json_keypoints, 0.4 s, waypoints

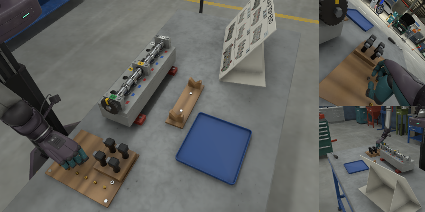R 476 -179 892, 0 0 -100, 100 1 0, 8, tips 18 31 106, 18 64 108, 6 44 75, -10 40 66, -22 39 60. Base. Camera 909 -358 1568, -33 56 -76, 89 45 -5
{"arm": {"points": [475.9, -178.6, 1011.6, 462.1, -178.9, 891.6, 489.8, -178.6, 891.7], "thumb": [17.7, 30.9, 106.1], "index": [18.1, 63.6, 108.0], "middle": [6.3, 43.6, 74.5], "ring": [-9.7, 40.4, 65.9], "little": [-21.6, 39.2, 59.6]}, "base": [0.0, 0.0, 0.000]}

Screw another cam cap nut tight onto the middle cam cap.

{"arm": {"points": [487.0, -178.7, 994.9, 474.0, -184.0, 874.9, 499.7, -172.8, 874.9], "thumb": [17.8, 30.6, 106.2], "index": [18.1, 63.7, 108.1], "middle": [6.3, 43.6, 74.6], "little": [-21.4, 39.2, 59.0]}, "base": [0.0, 0.1, 0.000]}
